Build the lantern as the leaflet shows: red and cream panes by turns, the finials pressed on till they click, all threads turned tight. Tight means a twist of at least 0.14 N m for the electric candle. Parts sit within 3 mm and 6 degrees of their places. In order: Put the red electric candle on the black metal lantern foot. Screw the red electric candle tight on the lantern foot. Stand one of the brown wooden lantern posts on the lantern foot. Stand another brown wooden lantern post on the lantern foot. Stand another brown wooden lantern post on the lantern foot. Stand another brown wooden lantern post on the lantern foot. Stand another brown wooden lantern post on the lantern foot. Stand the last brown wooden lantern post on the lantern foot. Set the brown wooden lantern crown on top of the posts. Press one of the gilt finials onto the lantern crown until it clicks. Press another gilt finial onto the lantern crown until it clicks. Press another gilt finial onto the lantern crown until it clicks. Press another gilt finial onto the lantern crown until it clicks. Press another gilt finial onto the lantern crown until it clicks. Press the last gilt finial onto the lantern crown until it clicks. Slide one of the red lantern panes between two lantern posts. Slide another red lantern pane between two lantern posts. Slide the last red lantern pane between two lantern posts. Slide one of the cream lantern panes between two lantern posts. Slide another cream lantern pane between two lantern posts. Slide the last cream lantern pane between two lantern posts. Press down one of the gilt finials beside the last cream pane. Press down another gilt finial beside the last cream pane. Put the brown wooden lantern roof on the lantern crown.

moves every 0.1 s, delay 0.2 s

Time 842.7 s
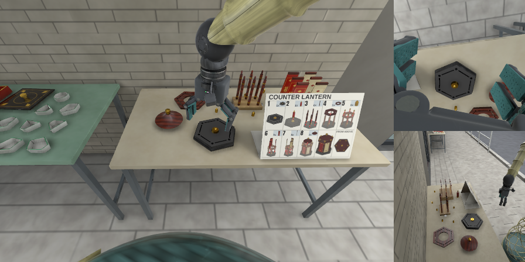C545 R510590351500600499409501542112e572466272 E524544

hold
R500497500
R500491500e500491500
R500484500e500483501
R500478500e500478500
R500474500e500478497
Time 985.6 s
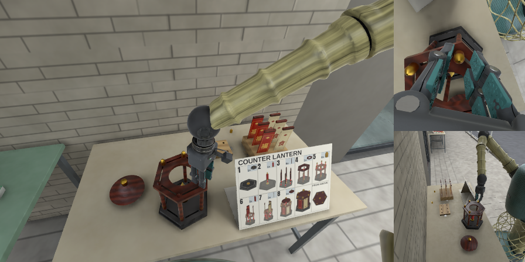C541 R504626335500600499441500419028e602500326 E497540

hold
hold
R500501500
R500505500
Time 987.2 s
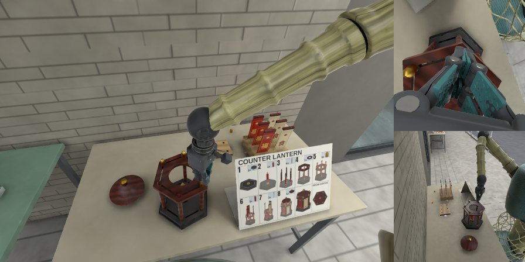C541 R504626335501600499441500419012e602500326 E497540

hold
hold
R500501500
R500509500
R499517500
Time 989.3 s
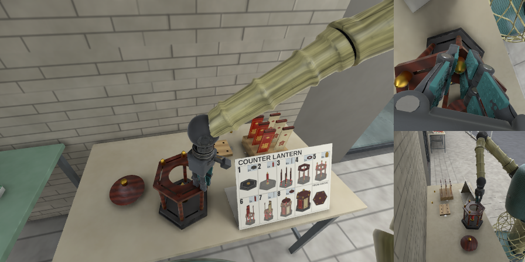C541 R505633335501600499441499419014e600503329 E497540

R500502500500500500518
hold
hold
R499500499
hold
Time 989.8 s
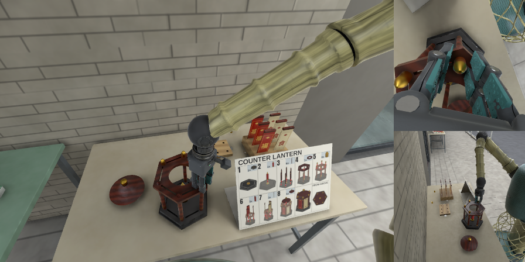C541 R505634335500600499441499419032e599503330 E497540

hold
hold
R500483500500502500500
R500467501500505500500e513485482
R502459503501511500500e516483477
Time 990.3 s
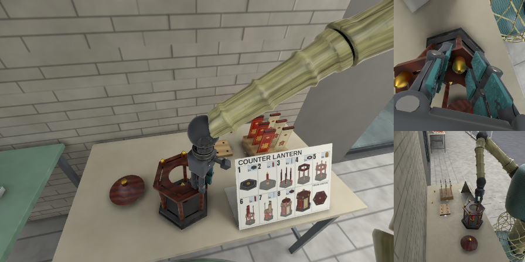C541 R504631335501600499440499420032e600501328 E497540

R504459509500517500506e515483476
R507465520500519500500e515488480
R511474531500519499500e513494486
R514489537499519499500
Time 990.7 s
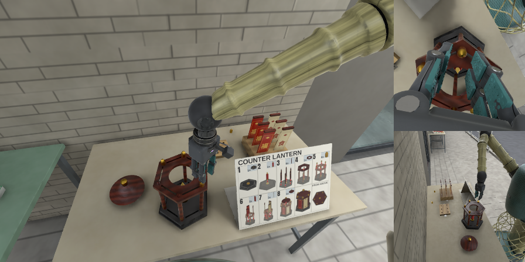C541 R506616338500600500426500432037e607495318 E497540

R516501541500520500500
R517512543500521500500e501506506
R517518545500523500500e498510511
R517521546501523499500e496509512
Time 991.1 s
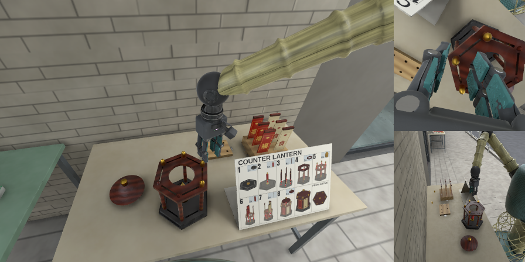C541 R513612355500600499409500458038e610496318 E497540

R518522546501523499500e494510513
R518522546501523500500e493510514
R518522545501523500500e492511515
R517521546501523500500e491512515
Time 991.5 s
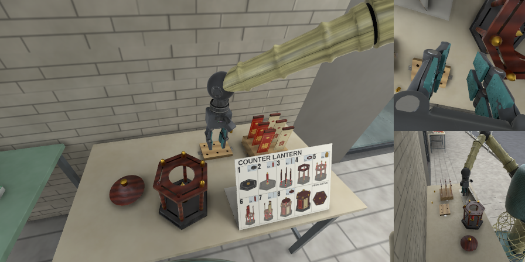C541 R522623377500600498400500496038e608501324 E497540

R517521546501523499500e490514516
R518521546501523499500e489514517
R518522546501523500500e489515517
R518522546501523500500e489517518
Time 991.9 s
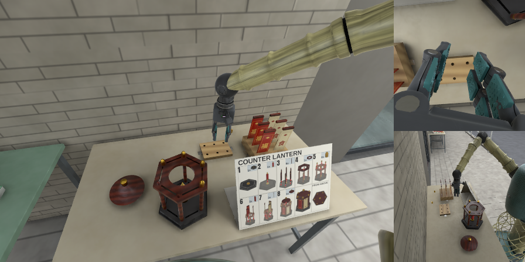C541 R529630395500600498404501527038e604507331 E497540

R517522546502523500500e488519518
R517522546502523499500e487520518
R517521545501523499500e487523519
R517521545501523500500
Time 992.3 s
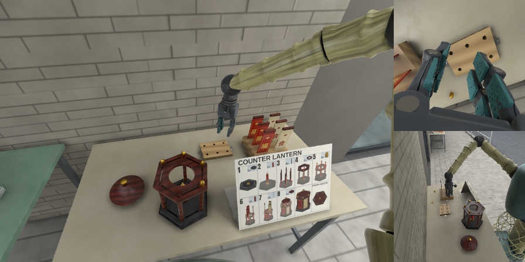C541 R538640415500600499419501559038e599516339 E497540

R518523546501524500500
R518522546501523500500e485529520
R517522546501523500500e485532519
R518522545501523500500e484535519
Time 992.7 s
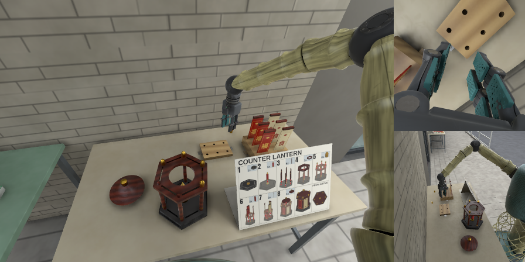C541 R547651438500600498449501586038e593529348 E497540

R517523545501523499500e481538519
R516523544501523499500e480540517
R515525540502522499500e480543517
R512531530502520500500
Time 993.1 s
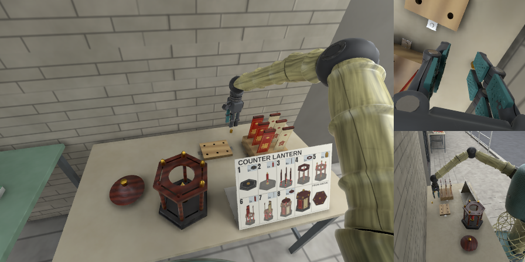C541 R555660458500600498483502598038e585546357 E497540

R507535520501518500500
R503532510501512499500
R500526504501505499500
R499514500
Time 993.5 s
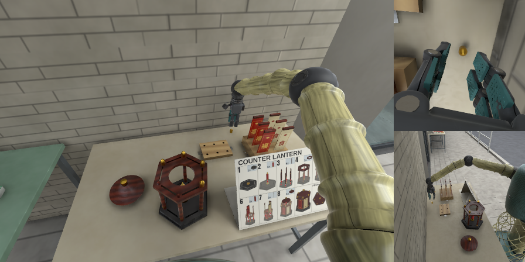C541 R559672467500600498507502600038e578563362 E497540

R499505499501501500500
hold
hold
R499510500
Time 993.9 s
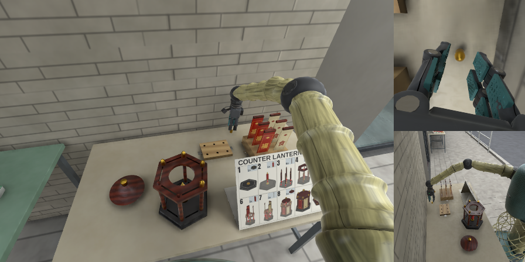C541 R559677468500600499510501599038e577565362 E497540

R499519500
R499522500
R499518500
R499510499
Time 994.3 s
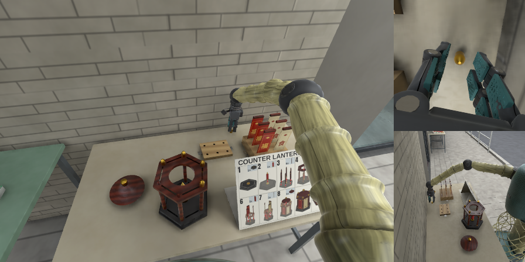C541 R559683468500600499510501599038e576570363 E497540

hold
hold
R500499500500500500462
R500500500
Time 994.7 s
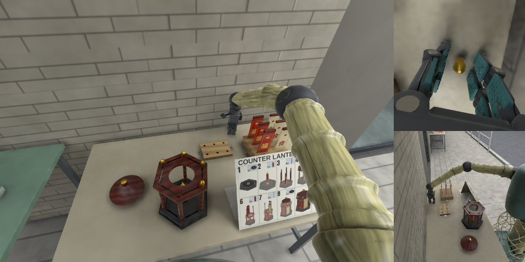C541 R559687468500600499510501599038e575572363 E497540

hold
hold
hold
hold
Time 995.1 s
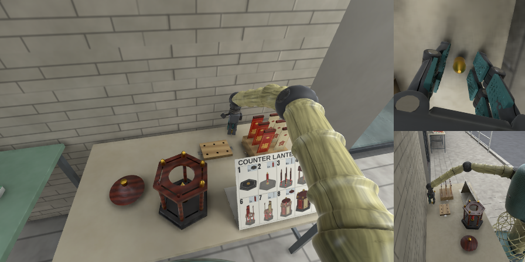C541 R559687468500600499510501599024e575572363 E497540

hold
hold
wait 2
R499483499500498500500e505487498
R498467498500496500500e510474495
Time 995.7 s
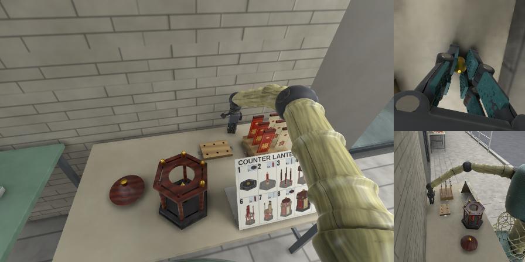C541 R559687468500600499510501599014e575572363 E497540

R494459491500494500500
R488462482500493500500
R481468473500493500500
R475473465499493500500
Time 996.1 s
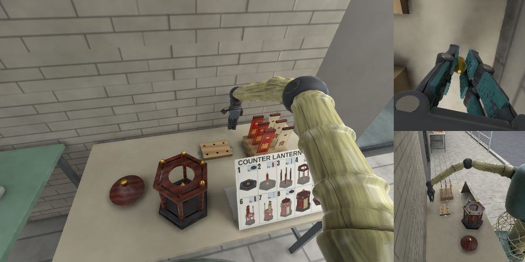C541 R557674465500600500503500600014e580556360 E497540

R473475461499493500500e506457487
R472475460499492500500e506460486
R471476459499492500500e503462486
R471477460499492500500e500464485
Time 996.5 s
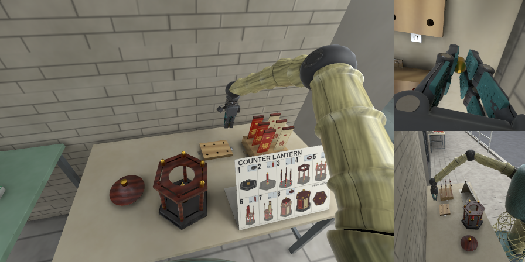C541 R545660448501600501490499600014e582536354 E497540

R471477459499492500500e499466485
R471476459499492500500
R472475459499492500500
R472476459498492500500
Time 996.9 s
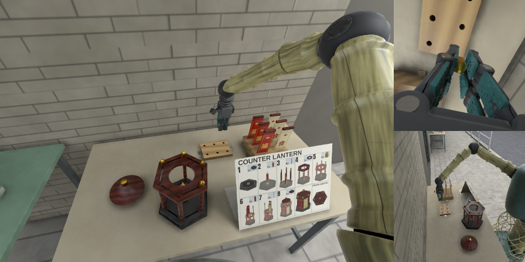C541 R534652432501600501480499598014e581520347 E497540

R471477460499492500500e497474484
R471477460499492500500
R472477460499492501500
R471476459499492501500e495475484
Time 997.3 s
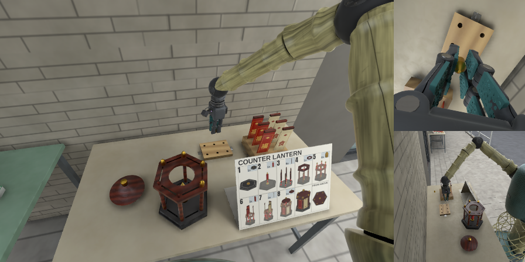C541 R521641415501600501468500595014e579506340 E497540

R471476459499492500500e494477484
R472477460499492500500e492478484
R471477460499492500500e492479483
R471477460499492500500e492480484
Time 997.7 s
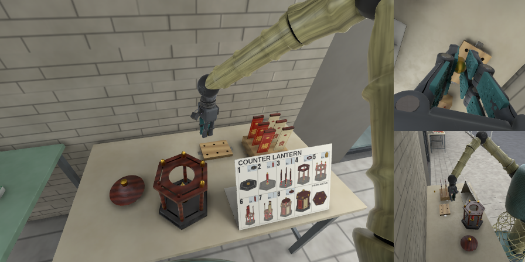C541 R509630397500600501457500590014e576495332 E497540

R471480459499492500500e491482485
R471483459499493500500e489484486
R470485458499493500500e487485486
R469486457499492500500e487486486
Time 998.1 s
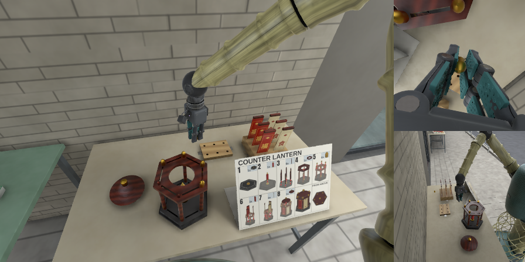C541 R496621379501600501446500584014e571486324 E497540

R469486457499492501500e487487487
R470486457499492501500e486487487
R471487459499492500500e485488489
R472491461499493500500e484491490
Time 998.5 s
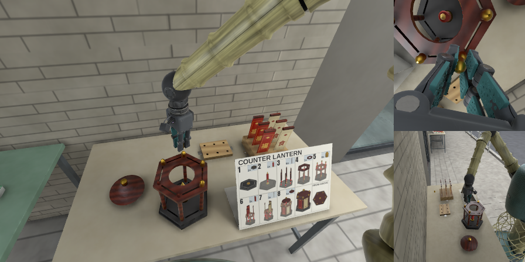C541 R483614361500600500436500577014e564479318 E497540

R473501463499494500500e481495495
R476512467500493501500e476499500
R481525474500493501500e473504506
R486534481499494501500e471510511
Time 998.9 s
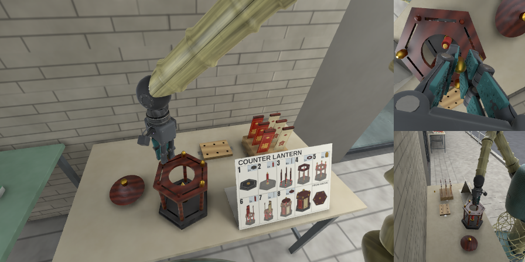C541 R471613344501600500428500570014e554476315 E497540

R492532490499496500500e477511512
R498525497500498500500
R500514499
hold
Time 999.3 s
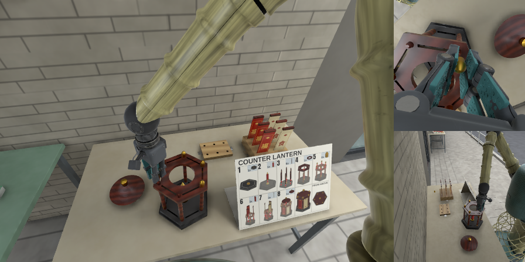C541 R466627337501600500423501564014e544480319 E497540

hold
hold
R500506500
R501511500
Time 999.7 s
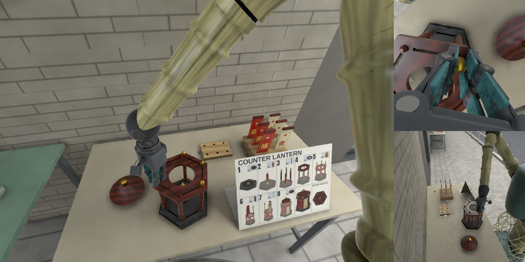C541 R466628337501600500423500564014e543480319 E497540

R500513500
R500511501
R500510500
R500510499e495506505
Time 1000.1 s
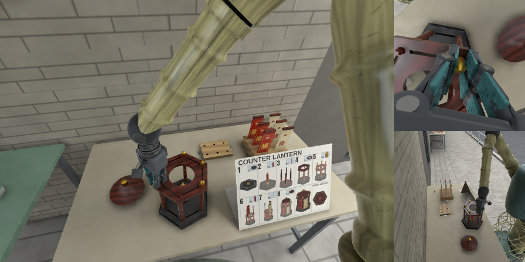C541 R466633337501600500423501564014e539482321 E497540

R500511500e496506506
R500510501e496505504
R500505500e498502502
R501501499e501500500
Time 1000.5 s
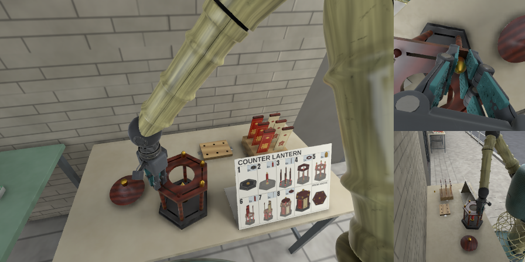C541 R466634338500600501423500564014e539483322 E497540

R500498499e502499499
R500496500e503499499
R500496500e502499500
Re501499501
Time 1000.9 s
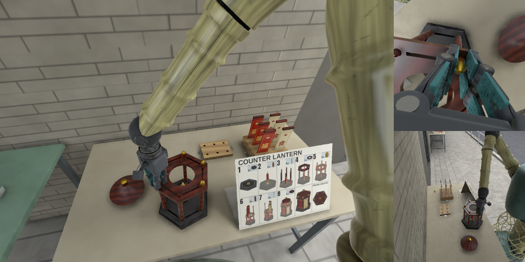C541 R466633337500600500423500564014e540482321 E497540

hold
hold
R500501500
R500502500500500500518
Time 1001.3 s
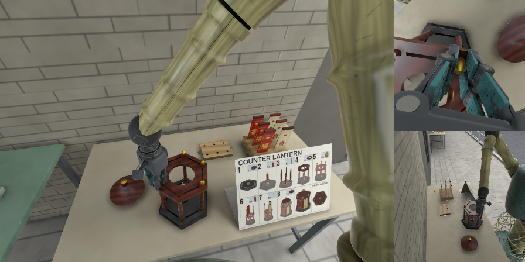C541 R466633337500600500423500564014e540482321 E497540

hold
hold
R500500499
hold
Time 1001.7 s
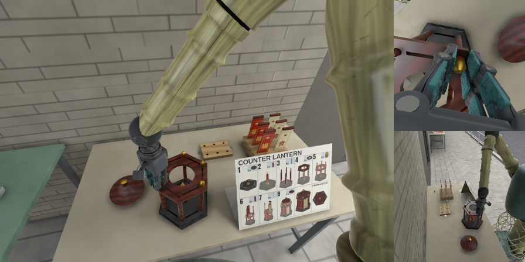C541 R466634337500600500423500564032e540482321 E497540

hold
hold
R500485500
R500470500
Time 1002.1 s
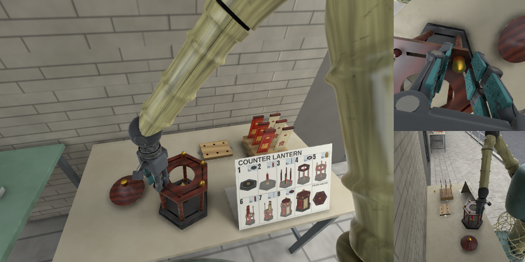C541 R466634337500600500423500564032e540482321 E497540

R500468500e522491491
R500475499
R500487501
hold
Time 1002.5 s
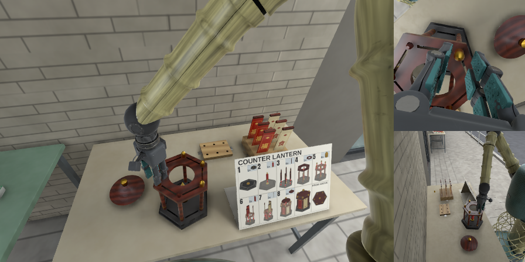C541 R466621337500600500423500564032e548478317 E497540

R499500500
hold
B501500501
B501500511
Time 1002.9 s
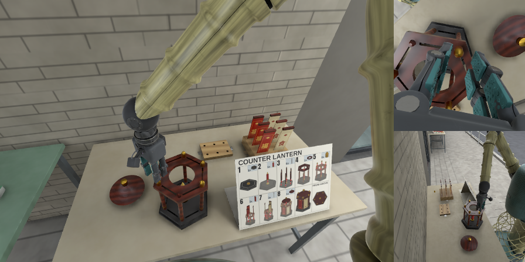C541 R466620337500600500423500564032e549478317 E497540

B500500528
R498500499 B500500543
B500500551
B500500548
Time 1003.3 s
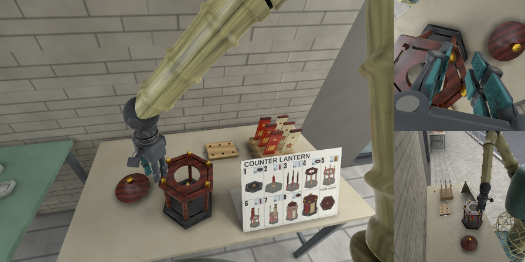C541 R466620337500600500423500564032e551478316 E497540

R500500500500499500500 B500500536
B500500519
hold
R502500500
